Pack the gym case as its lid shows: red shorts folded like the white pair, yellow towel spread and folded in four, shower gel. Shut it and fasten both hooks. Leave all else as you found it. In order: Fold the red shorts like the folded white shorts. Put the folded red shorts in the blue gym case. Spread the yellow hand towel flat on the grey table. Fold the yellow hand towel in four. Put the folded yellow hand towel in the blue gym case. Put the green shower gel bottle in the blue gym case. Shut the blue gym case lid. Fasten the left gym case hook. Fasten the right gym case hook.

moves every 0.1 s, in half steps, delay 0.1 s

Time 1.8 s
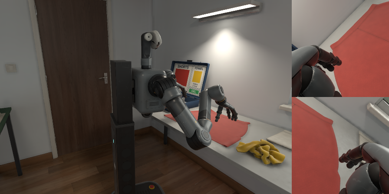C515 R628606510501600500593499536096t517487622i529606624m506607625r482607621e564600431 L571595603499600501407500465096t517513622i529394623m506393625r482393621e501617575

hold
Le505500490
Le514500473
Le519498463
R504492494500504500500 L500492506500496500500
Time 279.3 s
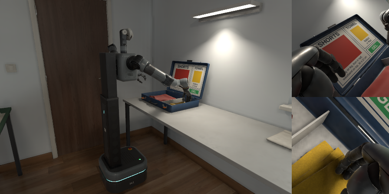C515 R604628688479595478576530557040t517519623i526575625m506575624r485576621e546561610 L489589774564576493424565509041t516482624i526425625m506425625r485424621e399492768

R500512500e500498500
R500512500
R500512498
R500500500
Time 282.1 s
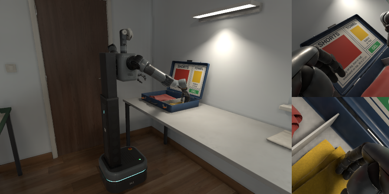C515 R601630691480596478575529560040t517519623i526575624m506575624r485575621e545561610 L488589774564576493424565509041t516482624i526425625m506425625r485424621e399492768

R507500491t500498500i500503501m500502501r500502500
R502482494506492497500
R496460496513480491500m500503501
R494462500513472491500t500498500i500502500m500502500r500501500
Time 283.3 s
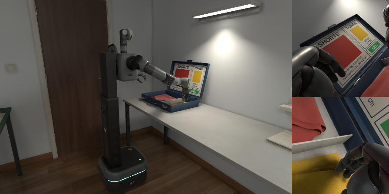C515 R601624691496599484533516593049t517514623i526579625m506580625r485579621e547557602 L489589774564576493424565509041t516482624i526425625m506425625r485424621e399492768

R496498506504468500500t500498500i500501500m500501500
R496498506504466500500i500501500m500501500
R496498506504466500500
R496500504504466500500t500499500i500502500m500502500r500501500
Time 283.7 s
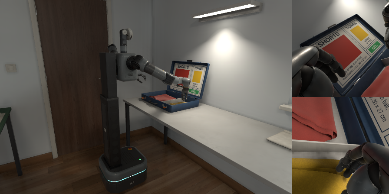C515 R600623692500599486508513599052t516513623i527580625m506581625r484581621e548556604 L489589774564576493424565509041t516482624i526425625m506425625r485424621e399492768

R496500504504466502500
R498498504504466502500t500498500r500502500
R498498504504466502500i500501500
R496498504504466502500i500501500m500501500r500502500
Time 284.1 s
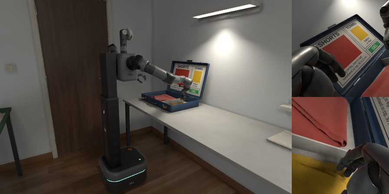C515 R599623693502599489485511598054t516512623i527582625m506582625r484582621e549555608 L489589774564576493424565509041t516482624i526425625m506425625r485424621e399492768

R496498506504466502500e507488531
R498508504504472502500i500501500
R498520502502478500500
R498526500500480500500
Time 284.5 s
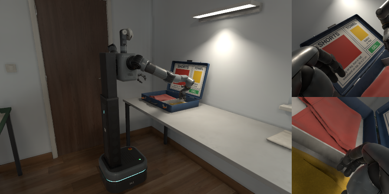C515 R599624694503600493460508591056t516511623i527583625m506583625r484584621e550554615 L489589774564576493424565509041t516482624i526425625m506425625r485424621e399492768

R498524502500480500500
R498516502500488502500
R500506500500496500500
hold
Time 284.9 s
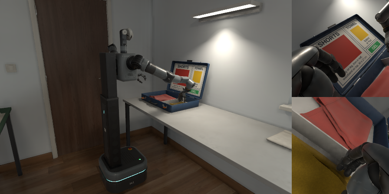C515 R598629694503600493450507586056t516511623i527583625m506583625r484584621e549555621 L489589774564576493424565509041t516482624i526425625m506425625r485424621e399492768

hold
Rt500499500i500501500m500501500
R500504500502500502500
R498508500
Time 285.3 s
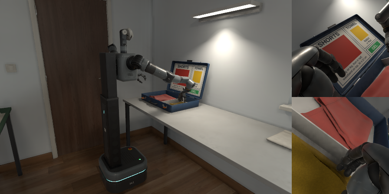C515 R598629694504600494450507586056t516511623i527583625m506583625r484584621e549555621 L489589774564576493424565509041t516482624i526425625m506425625r485424621e399492768

R498510500502502500500t501499500m500501500r500501500
R496512500502502500500
R496512500502500502500
R498510500
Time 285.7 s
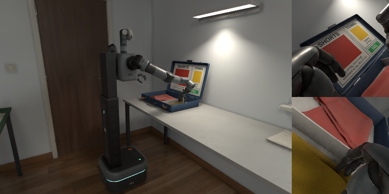C515 R598631694502600495450505587058t517510623i527584625m506584625r484584621e548556621 L489589774564576493424565509041t516482624i526425625m506425625r485424621e399492768

R500508500
R500510500
R500510500
R500510498
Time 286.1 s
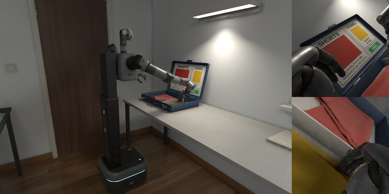C515 R598633694502600496450505586059t517509623i527584625m506584625r484584621e548557622 L489589774564576493424565509041t516482624i526425625m506425625r485424621e399492768

R500498500
Rt499500500
hold
hold
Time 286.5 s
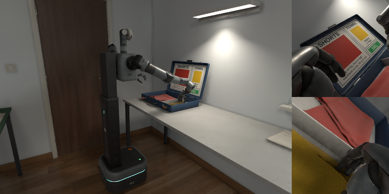C515 R598633694502600495450505586059t517509623i527584625m506584625r484584621e548557623 L489589774564576493424565509041t516482624i526425625m506425625r485424621e399492768

hold
Rt500500501
R500502498
R500504498498500498500t500501501
Rt500501500i500498500m500499500r500496500
R500504498498500498500t501513499i499492500m500496500r501494500
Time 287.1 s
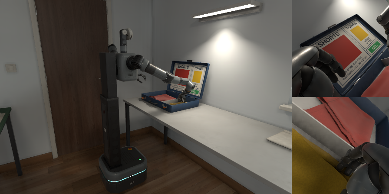C515 R598633694503600495450506586058t517510624i527584625m506584625r484584621e548557622 L489589774564576493424565509041t516482624i526425625m506425625r485424621e399492768

R502504496t502526496i499485499m500492499
R502502494t502533493i499481498m500489498r500496500
R502502494498500500500t502529492i499482497m500488498r501493500
R502502494t501516496m500489499r501489500
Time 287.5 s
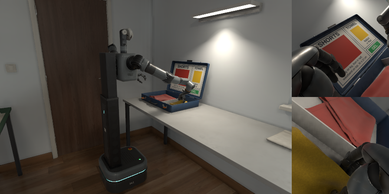C515 R598633693504600493450508586019t518535620i526568624m506574623r485577621e548557622 L489589774564576493424565509041t516482624i526425625m506425625r485424621e399492768

R502502496498500498500t501506498i499492498
R502502496t500497501i500498500m500498500r500497500
R504502494t499489503i500503501m500502501r500502500
R505502492t499486503i500505501m500504501r500504500
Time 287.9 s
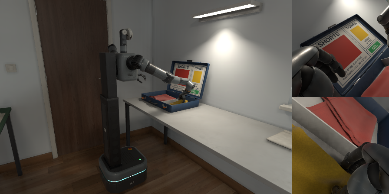C515 R599633692505600493450509586020t518533621i525568624m506570624r485570621e548557621 L488589774564576493424565509041t516482624i526425625m506425625r485424621e399492768

R504502494498500500500t499489503i500503501m500501501r500501500
R502502494t499491502
R502502496
Rm500498500
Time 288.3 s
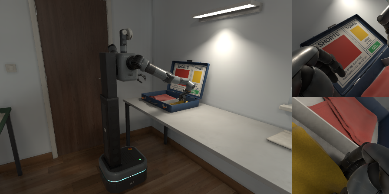C515 R599633692505600492450510586033t517522624i526571625m506572625r485572621e548556621 L488589774564576493424565509041t516482624i526425625m506425625r485424621e399492768

hold
Ri500499500
hold
R500504500t500497500i500502500m500502500r500502500
R498504502498498500500
R498504502t500496499i500505500m500504500r500503500
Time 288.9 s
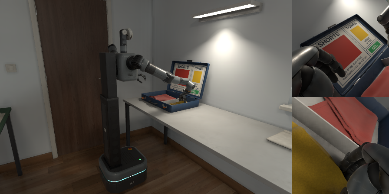C515 R599633692505599491450510586035t516520624i526572625m506571625r485572621e548556621 L488589774564576493424565509041t516482624i526425625m506425625r485424621e399492768

R498504504500500500500t500496499i500505500m500504500r500503500
R498502504502500500500t501496499i500505499m500504500r500503500
R498502504t501495500i501506500m500505500r500504500
R500502504502500502500t501495500i501506500m500505500r500504500
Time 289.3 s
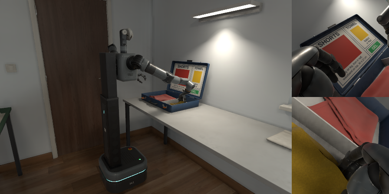C515 R599633692505599491449510586046t517515623i526578624m506576625r485576621e548557622 L489589774564576493424565509041t516482624i526425625m506425625r485424621e399492768

R498502504504500502500t501494500m500505500r500504500
R498502504t500493500i500504500m500505500r500505500
R498502504t500493500m500505500
R498500504502500502500i500501500m500503500
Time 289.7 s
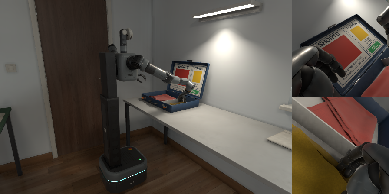C515 R598633694504600493449508586057t517509623i527583625m506582625r484582621e548557622 L488589774564576493424565509041t516482624i526425625m506425625r485424621e399492768

R496500500506496504500m500501500
R498500498508490505500t500498500
R498500496508488505500t500500501r500501500
R498498498506492504500t500501501
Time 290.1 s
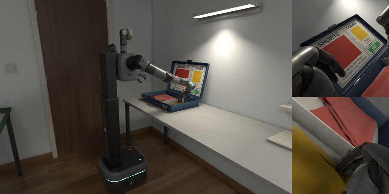C515 R597633694502600498444503583060t517506623i527583625m506583625r484582621e548557624 L488589774564576493424565509041t516482624i526425625m506425625r485424621e399492768

Rt500501500
R500502500502498500500t500507500i500497500m500498500r500495500
R500502500t500515499i499493500m500496500
Rt501522498i499489499m500494499
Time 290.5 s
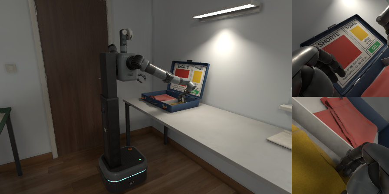C515 R597633693501600499443502582057t517508624i527582625m506582625r484581621e548556625 L489589774564576493424565509041t516482624i526425625m506425625r485424621e399492768

Rt501520498i499490499m500494499r500496500
Rt501511498m500494499r501493500
Rt500503500i500496500m500494500r501491499
Rt500499500r501492499
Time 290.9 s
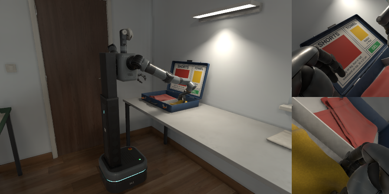C515 R597633693501600499442502582030t518527622i526571624m506574624r485573621e548557625 L489589774564576493424565509041t516482624i526425625m506425625r485424621e399492768

Rt500498501
Rt500497501r500497500
Rr500497500
Rt499497501m500499501
R502498498504502504500
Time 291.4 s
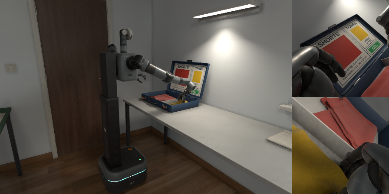C515 R597633694501600499442501582030t518525623i526570624m506572624r486567621e548557625 L488589774564576493424565509041t516482624i526425625m506425625r485424621e399492768

R502496498507502507500r500499500
R502498498507500507500m500499500r500499500
R502500498508500505500t500499500
R502498498t500497500i500502501m500501500r500503501
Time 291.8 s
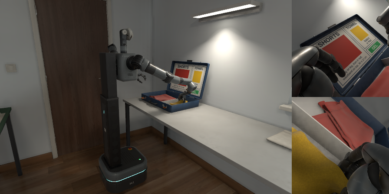C515 R597632694497600504443495582031t517523623i526570624m506571625r486566621e548556626 L489589774564576493424565509041t516482624i526425625m506425625r485424621e399492768

R504500496i500503501r500505500
R504502494t500493501i501507501m500507500r499511500
R502502494t500497501i500503500m500502500r499506500
R502502494t500496501i500502500m500503500r500505500
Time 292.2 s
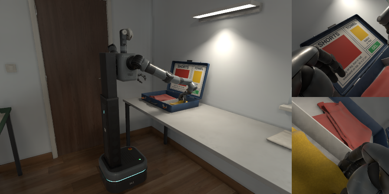C515 R598632693497600505443494582039t517520624i526575625m506576625r485574621e548556626 L488589774564576493424565509041t516482624i526425625m506425625r485424621e399492768

R504502494t500499500i500498500m500498500r500499500
R504502494t500499500m500498500
R502502494t500503500i500496500m500497500r500497500
R502502494t500506499i500496499m500499499r501494500
